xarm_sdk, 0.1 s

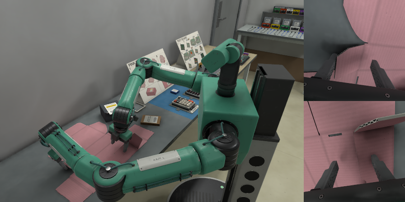R 533 69 36, 18 -8 -98, -90 39 -20, 69. L 724 206 37, -11 -23 -97, -39 -88 25, 70. Base. Camera 215 869 812, 15 -84 -52, -98 -18 0
right.set_servo_cartesian([532.8, 68.9, 35.6, -168.7, -0.3, -113.4])
right.set_gripper_position(535)
left.set_servo_cartesian([723.9, 205.8, 37.5, 165.3, 0.7, -24.0])
left.set_gripper_position(540)
base.move(0.0, 0.0, 0.0)

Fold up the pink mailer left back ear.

right.set_servo_cartesian([531.7, 69.4, 23.5, -168.0, -0.5, -113.4])
right.set_gripper_position(541)
left.set_servo_cartesian([721.2, 194.0, 46.4, 170.2, 9.3, -25.6])
